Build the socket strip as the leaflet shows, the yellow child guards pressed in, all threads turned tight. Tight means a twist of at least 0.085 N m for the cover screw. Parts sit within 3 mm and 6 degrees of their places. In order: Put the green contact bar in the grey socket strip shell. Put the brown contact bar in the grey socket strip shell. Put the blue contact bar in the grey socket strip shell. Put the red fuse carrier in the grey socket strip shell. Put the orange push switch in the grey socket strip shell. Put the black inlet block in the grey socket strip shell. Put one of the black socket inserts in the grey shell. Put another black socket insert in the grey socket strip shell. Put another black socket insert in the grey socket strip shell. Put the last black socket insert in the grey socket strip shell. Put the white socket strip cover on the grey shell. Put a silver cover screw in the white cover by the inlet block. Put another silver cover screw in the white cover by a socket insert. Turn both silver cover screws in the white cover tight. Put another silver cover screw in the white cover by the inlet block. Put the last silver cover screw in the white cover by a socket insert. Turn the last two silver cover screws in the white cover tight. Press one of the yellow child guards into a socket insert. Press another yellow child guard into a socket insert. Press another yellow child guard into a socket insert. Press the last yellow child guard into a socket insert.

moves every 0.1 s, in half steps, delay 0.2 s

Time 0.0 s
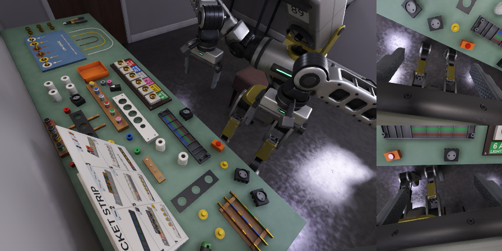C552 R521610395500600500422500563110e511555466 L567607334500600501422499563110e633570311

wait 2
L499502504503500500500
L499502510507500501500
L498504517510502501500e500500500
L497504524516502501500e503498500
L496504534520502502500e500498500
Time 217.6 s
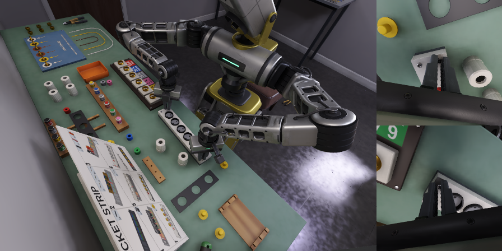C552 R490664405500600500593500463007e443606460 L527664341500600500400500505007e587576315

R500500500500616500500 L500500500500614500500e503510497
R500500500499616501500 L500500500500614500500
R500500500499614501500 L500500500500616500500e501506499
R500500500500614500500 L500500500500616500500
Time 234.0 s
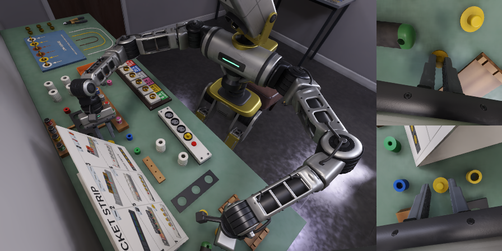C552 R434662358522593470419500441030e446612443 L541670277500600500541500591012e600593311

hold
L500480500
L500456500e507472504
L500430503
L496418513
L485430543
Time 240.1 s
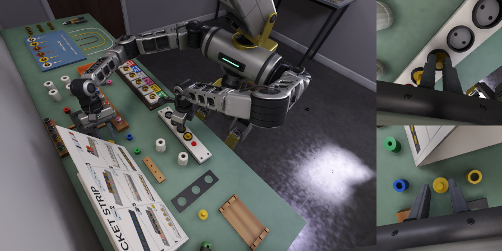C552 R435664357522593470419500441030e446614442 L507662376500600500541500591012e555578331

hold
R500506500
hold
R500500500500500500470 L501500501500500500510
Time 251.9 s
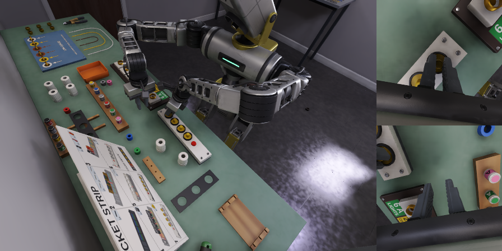C552 R464651394500600500420500441022e443604463 L491660396465592515540500592012e550579336

L500520500
L501524499
L501528499
L501532499
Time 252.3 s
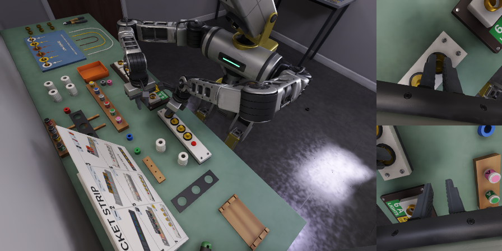C552 R464651394500600500420500441022e443604463 L491661396464592515540500592012e550579336

L503534500
hold
hold
L503522500
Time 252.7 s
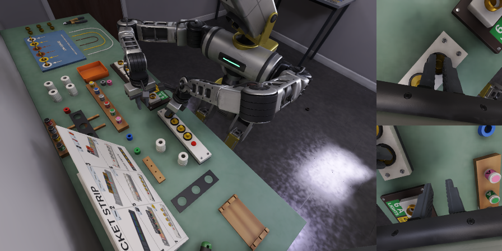C552 R464651394500600500420500441022e443604463 L491661396463592516540500592013e550580335

L503514500
L503506500
L503498500
hold
hold
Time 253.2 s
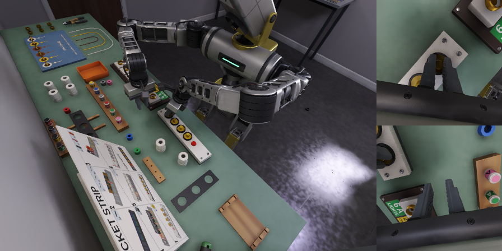C552 R464651394500600500420500441022e443604463 L491661396464592516540500592012e550580335

hold
hold
L501498499499500499510
hold
L500498500
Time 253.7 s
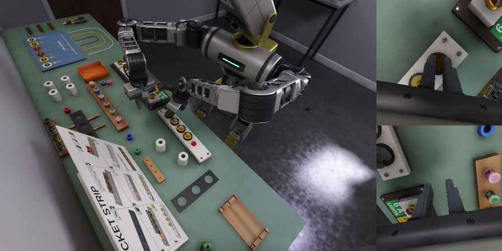C552 R464651394500600500420500441022e443604463 L491661396465592515540500592013e549579336

hold
L500498500
L503480500501500499500
L514462499500500497500
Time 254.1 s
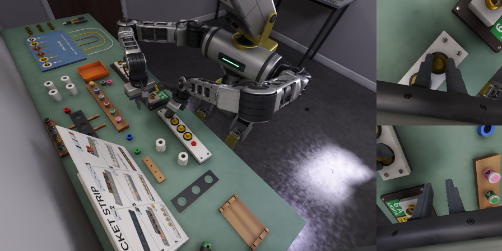C552 R464651394500600500420500441022e443604463 L491661396465593515540500592022e549579336

L544450500495500490500
L578448499491500481538e527446500
L603456498488500472500e530444500
L617466497486500468500e528454502
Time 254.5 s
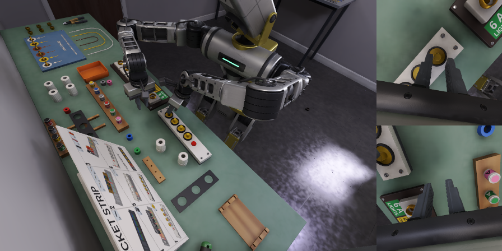C552 R464651394500600500420500441022e443604463 L497652396470594513540500592022e554571335

L616474496486500468500e526464502
L605480496489500471500e520472502
L579486497491500478500
L552492500494500486500
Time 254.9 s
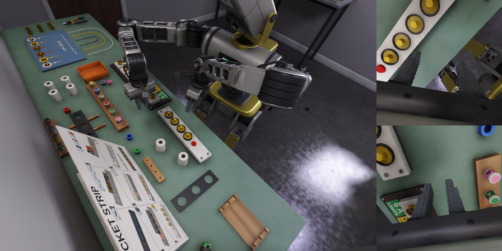C552 R464651394500600500420500441022e443604463 L521645395491600504540500592060e560563335

L525496499497500492500
hold
L500500500
hold
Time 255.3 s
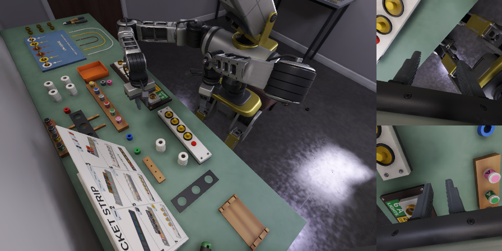C552 R464651394500600500420500441022e443604463 L531643395500600500540500592060e561561335

hold
hold
hold
hold
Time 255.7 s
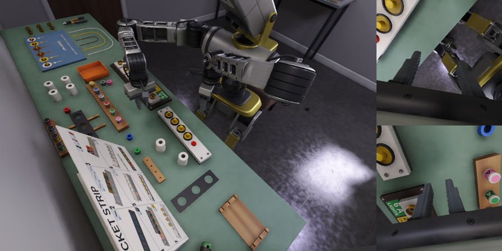C552 R464651394500600500420500441022e443604463 L531643395500600500540500592060e561561335

hold
hold
hold
hold
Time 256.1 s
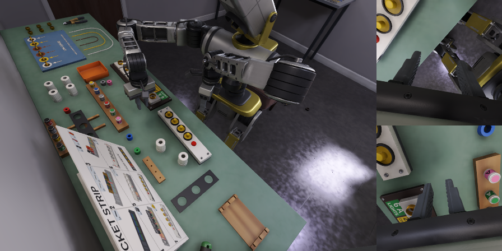C552 R464651394500600500420500441022e443604463 L531643395500600500540500592060e561561335

done
